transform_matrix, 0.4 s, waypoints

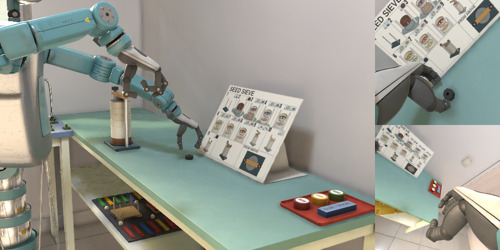R 410 -401 1099, 0 0 -100, 100 1 0, 21, tips 16 21 106, 17 72 107, 6 44 74. L 670 167 816, -1 -1 -100, -99 -16 1, 54, tips 15 -12 124, 24 -82 126, 6 -81 125. Base. Camera 251 -1492 1273, 24 95 -21, 97 -24 0
right matrix: -0.005 1.000 0.001 0.410 1.000 0.005 0.004 -0.401 0.004 0.001 -1.000 1.099; gripper: 0.021; thumb: 0.016 0.021 0.106; index: 0.017 0.072 0.107; middle: 0.006 0.044 0.074
left matrix: 0.156 -0.988 -0.005 0.670 -0.988 -0.155 -0.005 0.167 0.005 0.006 -1.000 0.816; gripper: 0.054; thumb: 0.015 -0.012 0.124; index: 0.024 -0.082 0.126; middle: 0.006 -0.081 0.125
base: 0.000 0.000 0.000

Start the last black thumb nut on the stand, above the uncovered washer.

right matrix: -0.005 1.000 0.001 0.410 1.000 0.005 0.004 -0.400 0.004 0.001 -1.000 1.099; gripper: 0.022; thumb: 0.016 0.021 0.107; index: 0.016 0.072 0.107
left matrix: 0.155 -0.988 0.006 0.670 -0.988 -0.155 0.001 0.167 0.000 -0.006 -1.000 0.803; gripper: 0.047; thumb: 0.015 -0.019 0.124; index: 0.024 -0.076 0.126; middle: 0.006 -0.076 0.125
